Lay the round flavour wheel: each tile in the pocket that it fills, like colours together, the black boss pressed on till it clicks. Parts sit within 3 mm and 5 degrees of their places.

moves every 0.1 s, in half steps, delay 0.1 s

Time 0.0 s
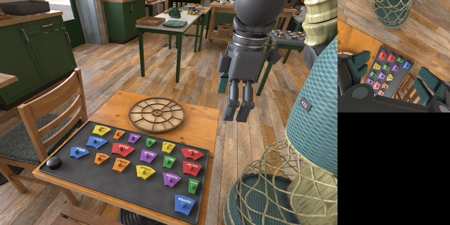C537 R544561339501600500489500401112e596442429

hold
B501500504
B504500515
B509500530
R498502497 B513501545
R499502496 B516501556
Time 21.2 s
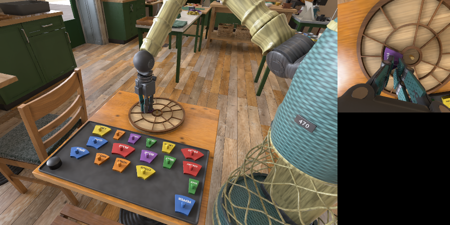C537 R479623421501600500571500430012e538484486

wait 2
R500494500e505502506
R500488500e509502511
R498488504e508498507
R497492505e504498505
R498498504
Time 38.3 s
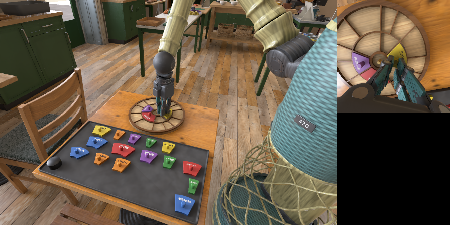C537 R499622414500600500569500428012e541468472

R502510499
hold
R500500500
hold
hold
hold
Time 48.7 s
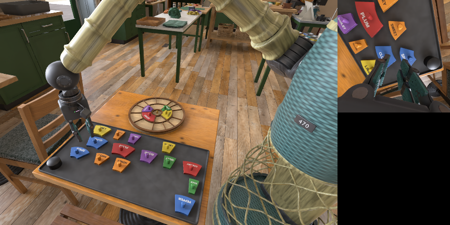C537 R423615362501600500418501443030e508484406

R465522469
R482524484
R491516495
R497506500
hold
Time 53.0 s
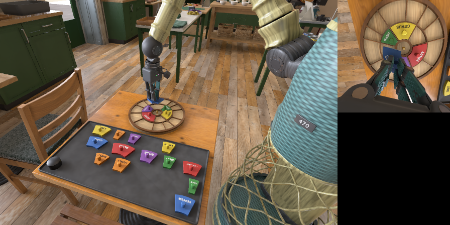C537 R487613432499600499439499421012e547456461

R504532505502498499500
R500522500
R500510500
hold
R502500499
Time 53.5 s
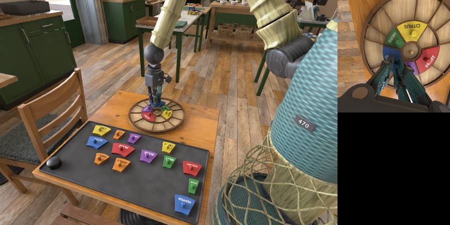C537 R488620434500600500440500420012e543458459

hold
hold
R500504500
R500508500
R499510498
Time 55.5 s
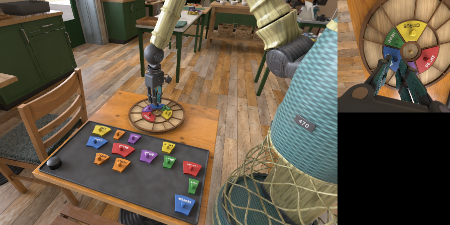C537 R488619433500600500439500421022e543458459

R472476451500514500500e492490463
R460488430500520500500e471498441
R448496408500526500500e458504421
R443498395500530500500e452508410
R441498389500530500500e453510407
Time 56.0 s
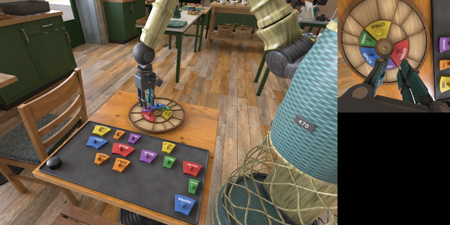C537 R478614415500600500425500433030e539456447

R441500389498530501500e458514408
R439500390498530501500e461518408
R439498390498532501500e465520410
R441498389498532501500e468522411
R441500389498530501500e472528410
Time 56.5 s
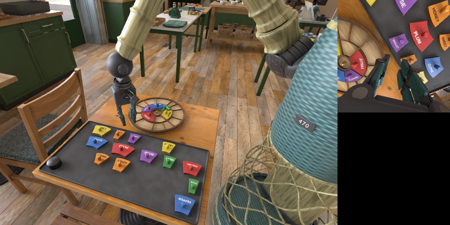C537 R460614382501600500408501461030e526461415

R439500390498530501500e475530410
R439500393500530503500e478532413
R447502407500528503500
R459508423498524501500
R470516449498518501500
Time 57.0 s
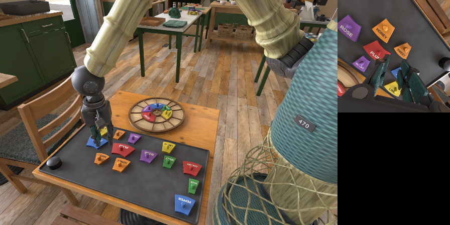C537 R445615355501600500401501486030e520470392

R482522471498512501500
R492518486
R496508495
R500504500
hold
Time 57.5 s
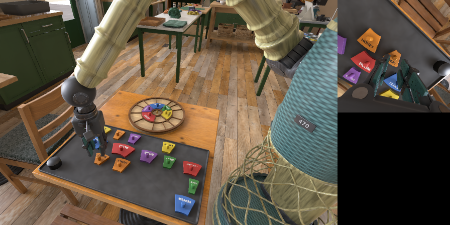C537 R442619351500600500400500491030e517474388

hold
hold
R502518499
R502536499
R500534500
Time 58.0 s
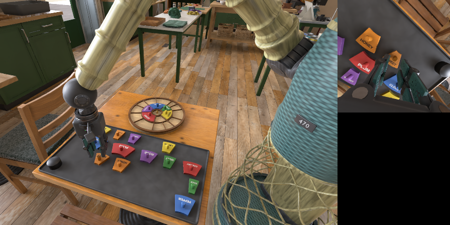C537 R443623351500600500400500491030e516477387

R500518500
hold
hold
R500500500500502500470
hold
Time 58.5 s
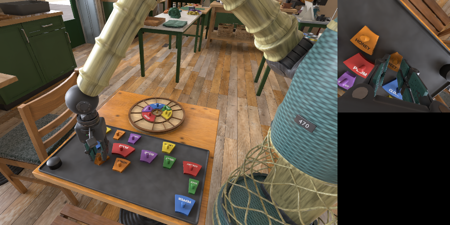C537 R443626351500600500400500492030e515478386

hold
hold
hold
hold
hold
hold
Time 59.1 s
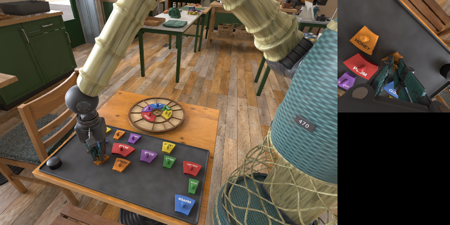C537 R443626351500600500400500492012e515478386

hold
hold
R500480500
R501460502501496502500e516476513
R508448507501484502500
R514450512500468500500
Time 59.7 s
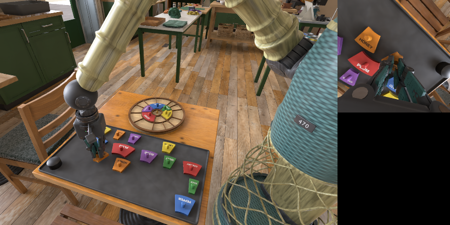C537 R443619352499600500401499487012e518474389

R525462521500446497500
R536474536502426499500
R546480548500410500500e508478601
R554482552500400500500e506484617
R556490555502396499500e507492619
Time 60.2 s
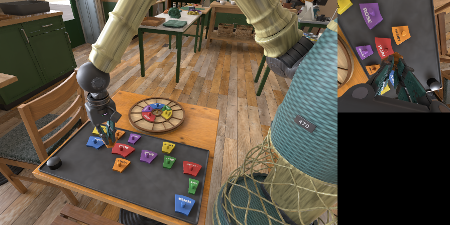C537 R453611362499600500435499424012e521466412

R556496555502394499500
R556500555500394497500
R556500555502396499500e511514614
R556500555502396499500e513520614
R556500555502394499500e518524613
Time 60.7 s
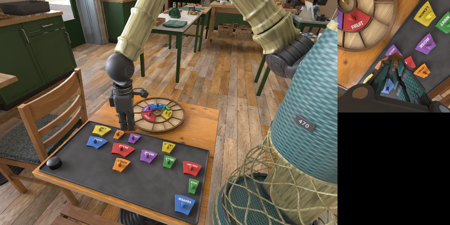C537 R469611377499600500529500404012e525469444

R556500555502394499500e521528611
R556500555502396499500e524532608
R556500555502396499500e527538609
R556500555502396499500e533540606
R556500555502394499500e536542601
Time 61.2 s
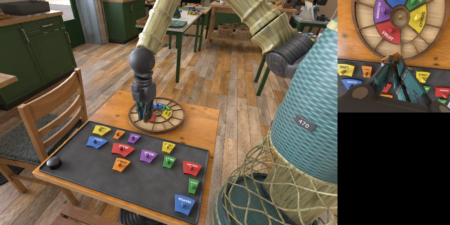C537 R484611393500600500596500472012e532478474

R555500554502396499500e540544596
R548504548500404500500e538542584
R539508540500416500500e532540566
R529516528503436500500e516534543
R518524516503454500500
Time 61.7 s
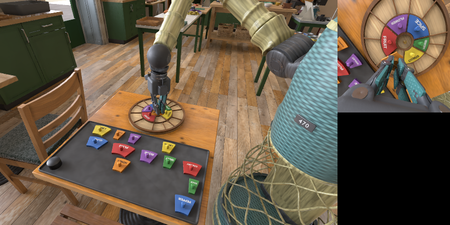C537 R495612404500600499587501549012e541487493

R509530508502474499500
R504532502502490499500
R502524499500498500500
R500510497
R500502500
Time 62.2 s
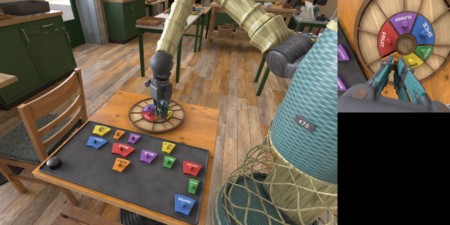C537 R497619406500600500578500563012e539492495

hold
hold
hold
R502504499
R503510498
R502510499
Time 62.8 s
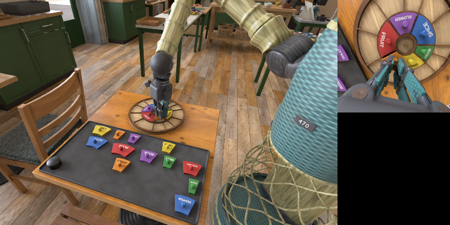C537 R497620406500600500578500562012e538492494

R500508500
R502512499e493510501
R502516499
hold
R500502500
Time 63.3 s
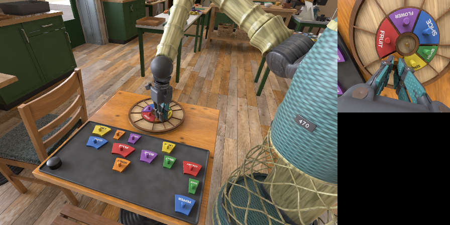C537 R497624406500600500578500562012e537494494

hold
hold
R500500497500500500510
hold
hold
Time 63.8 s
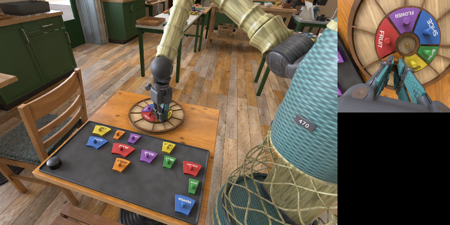C537 R497624406500600500578500562017e537494494

hold
R501496502
R500480500
R500462497500502500500
R499458488500514500500e513482497
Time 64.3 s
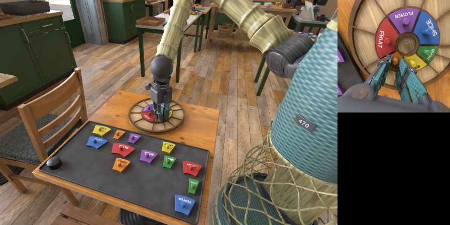C537 R497621406500600500578500562022e539492495

R494464477500530500508e500476480
R487478454502552499500e476464447
R482490432502570499500e459456415
R479496415500584500500e452452393
R476496405498592501500e450452379
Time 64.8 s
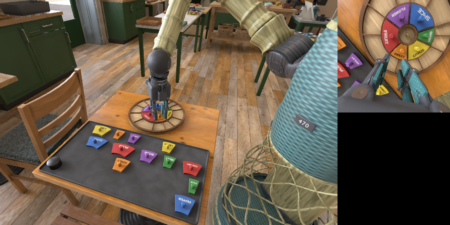C537 R494614394500600501598499522030e532482477

R474498399498598501500e453454369
R471500395498600501500e461458363
R473500394498600501500e471462360
R474498396497600500500
R477500409497594500500
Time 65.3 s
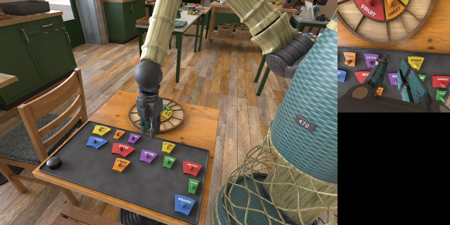C537 R487614366500600501576500435030e522470440

R479506425498582501500e493478388
R485516448498562501500e494490415
R491522469498544501500e494500441
R494520487498524501500e495504468
R498510494498508501500e497502487
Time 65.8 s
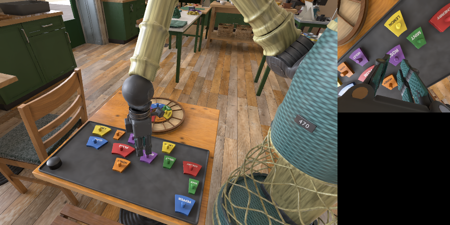C537 R482618351500600500525500403030e520468418

hold
R500500500500500500500
hold
hold
R502518499
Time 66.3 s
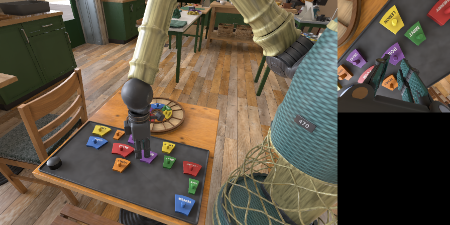C537 R482619350500600500523500403030e520468418

R502534499
R500532500
R500518500
hold
R500502500
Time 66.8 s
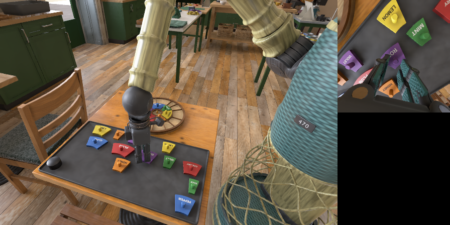C537 R482625350500600500523500403030e517471414

hold
R500500500500500500470
hold
hold
hold
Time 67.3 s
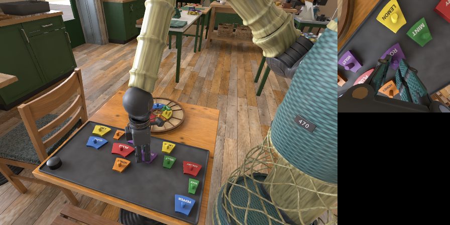C537 R482625350500600500523500403013e517471414

hold
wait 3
R500480500
R501460502500498500500
R500450510500490500500e516482546
R496452524500480500500
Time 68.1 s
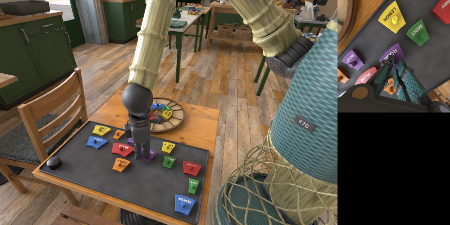C537 R482620351500600500525500403012e520468419

R489462547500466500500
R486472570500452500500
R484480589502440499500e508528626
R479484603502434499500e512538638
R479494609502432499500e518542633
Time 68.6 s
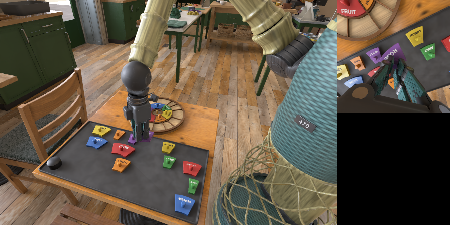C537 R479611369500600499563500422012e523473449

R480498610501432502500e523544627
R479500609501432502500e528548620
R479500609503432500500e533552614
R479500609503432500500e537556608
R480500607503434500500e542556602
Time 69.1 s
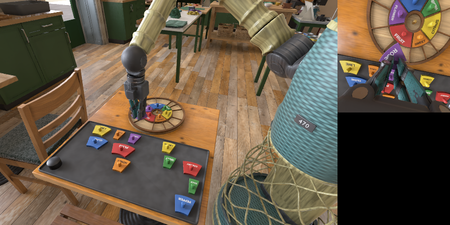C537 R473611399500600499597500476012e532487483

R481502596503438500500
R483508579503444500500
R486514554501458502500
R493524533503470500500
R497530515503484500500e493522508
